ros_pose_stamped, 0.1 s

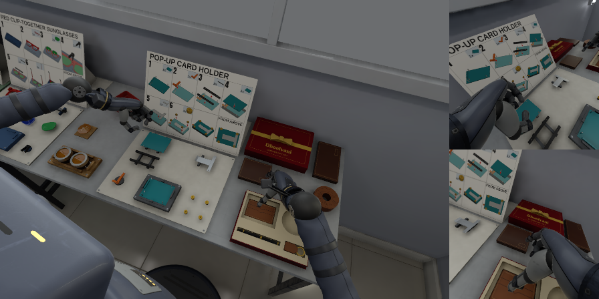R 511 -157 73, -5 40 -91, 99 12 -1, 66, tips 15 -8 124, 15 102 125, 6 43 74, -10 40 66, -21 39 59. L 500 301 140, -14 -41 -90, -94 34 0, 9, tips 17 -30 107, 17 -64 108, 7 -43 74, -10 -40 66, -22 -39 59. Base. Camera 135 -165 785, 53 22 -82, 44 -90 4
right_pose: {position: {x: 0.5107, y: -0.1569, z: 0.0732}, orientation: {x: -0.651, y: -0.730, z: -0.136, w: 0.158}}
right_gripper: {position: 0.0658}
right_thumb: {thumb_x: 0.0151, thumb_y: -0.0080, thumb_z: 0.1243}
right_index: {index_x: 0.0150, index_y: 0.1021, index_z: 0.1248}
right_middle: {middle_x: 0.0061, middle_y: 0.0434, middle_z: 0.0739}
right_ring: {ring_x: -0.0099, ring_y: 0.0400, ring_z: 0.0658}
right_little: {little_x: -0.0212, little_y: 0.0388, little_z: 0.0590}
left_pose: {position: {x: 0.5004, y: 0.3010, z: 0.1402}, orientation: {x: 0.561, y: -0.798, z: 0.128, w: 0.179}}
left_gripper: {position: 0.0093}
left_thumb: {thumb_x: 0.0174, thumb_y: -0.0296, thumb_z: 0.1067}
left_index: {index_x: 0.0175, index_y: -0.0643, index_z: 0.1083}
left_middle: {middle_x: 0.0065, middle_y: -0.0435, middle_z: 0.0742}
left_ring: {ring_x: -0.0100, ring_y: -0.0401, ring_z: 0.0658}
left_little: {little_x: -0.0217, little_y: -0.0392, little_z: 0.0592}
base: {forward: 0.0000, left: 0.0000, turn_left: 0.000}

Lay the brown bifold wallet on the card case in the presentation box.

right_pose: {position: {x: 0.5521, y: -0.1305, z: 0.0737}, orientation: {x: -0.640, y: -0.720, z: -0.175, w: 0.200}}
right_gripper: {position: 0.0662}
right_thumb: {thumb_x: 0.0152, thumb_y: -0.0080, thumb_z: 0.1245}
right_index: {index_x: 0.0150, index_y: 0.1023, index_z: 0.1248}
right_middle: {middle_x: 0.0061, middle_y: 0.0435, middle_z: 0.0737}
right_little: {little_x: -0.0208, little_y: 0.0388, little_z: 0.0587}
left_pose: {position: {x: 0.5005, y: 0.3010, z: 0.1401}, orientation: {x: 0.561, y: -0.798, z: 0.128, w: 0.179}}
left_gripper: {position: 0.0089}
left_thumb: {thumb_x: 0.0176, thumb_y: -0.0302, thumb_z: 0.1069}
left_index: {index_x: 0.0174, index_y: -0.0643, index_z: 0.1083}
left_middle: {middle_x: 0.0065, middle_y: -0.0435, middle_z: 0.0745}
left_ring: {ring_x: -0.0101, ring_y: -0.0403, ring_z: 0.0653}
left_little: {little_x: -0.0214, little_y: -0.0392, little_z: 0.0592}
base: {forward: 0.0001, left: 0.0000, turn_left: 0.000}
